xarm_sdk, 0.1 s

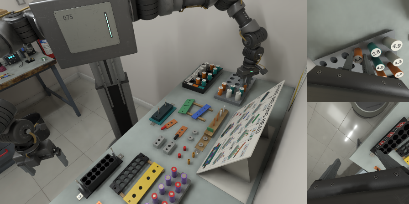R 472 -266 142, 0 0 -100, 0 100 0, 110. L 215 743 60, 0 0 -100, 3 -100 0, 25. Base. Camera 927 92 713, -76 12 -64, 25 96 -12
right.set_servo_cartesian([472.0, -265.8, 142.3, -180.0, -0.1, -180.0])
right.set_gripper_position(850)
left.set_servo_cartesian([214.5, 743.2, 59.9, 180.0, 0.0, 1.9])
left.set_gripper_position(193)
base.move(0.0, 0.0, 0.0)

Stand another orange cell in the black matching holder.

right.set_servo_cartesian([471.8, -265.9, 142.5, -180.0, 0.0, -180.0])
left.set_servo_cartesian([213.7, 742.8, 89.6, 180.0, -0.1, 1.9])
left.set_gripper_position(0)
